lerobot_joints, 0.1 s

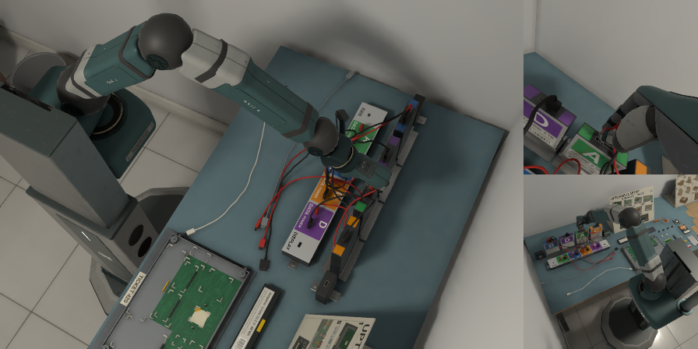R joints 77 41 93 9 15, 227 -632 181, 16 0 -99, 1 -100 0, 0, tips 15 39 124, 16 55 126, 6 45 63. Torso joints 686. Base. Camera -369 -780 1431, 36 27 -89, 49 -87 -7
{"j1.pos": 77.2, "j2.pos": 40.9, "j3.pos": 92.6, "j4.pos": 8.5, "j5.pos": 15.1, "grip.pos": 0, "thumb_x.pos": 14.7, "thumb_y.pos": 39.0, "thumb_z.pos": 123.7, "index_x.pos": 16.4, "index_y.pos": 54.5, "index_z.pos": 125.8, "middle_x.pos": 6.2, "middle_y.pos": 44.6, "middle_z.pos": 62.7, "t1.pos": 685.9, "forward.pos": 0.0, "left.pos": 0.0, "turn_left.pos": 0.0}

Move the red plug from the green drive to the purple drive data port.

{"j1.pos": 77.2, "j2.pos": 40.9, "j3.pos": 92.7, "j4.pos": 8.5, "j5.pos": 15.0, "grip.pos": 0, "thumb_x.pos": 21.4, "thumb_y.pos": 79.2, "thumb_z.pos": 99.4, "index_x.pos": 25.4, "index_y.pos": 13.7, "index_z.pos": 98.3, "middle_x.pos": 6.2, "middle_y.pos": 44.6, "middle_z.pos": 62.5, "t1.pos": 685.7, "forward.pos": 0.0, "left.pos": 0.0, "turn_left.pos": 0.0}
